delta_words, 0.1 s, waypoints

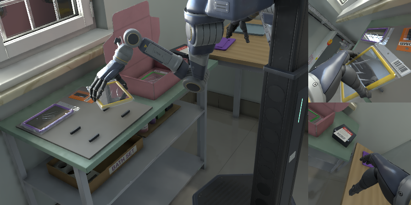R 378 607 1620, 0 100 0, -68 0 73, 96, tips 15 -12 123, 21 106 124, 4 106 125, -13 107 122, -28 104 102. L -221 623 1155, -1 100 0, 91 1 42, 96, tips 15 22 118, 21 -113 120, 4 -113 121, -12 -113 118, -28 -104 102. Base. Camera 747, -4 51 86, 100 7 0

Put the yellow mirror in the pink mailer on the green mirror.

R right 0 tipaway 0 L right 21 away 22 cw 5 tipright 1t497485504i499516505m501507502r500505502l500499500 B500500499
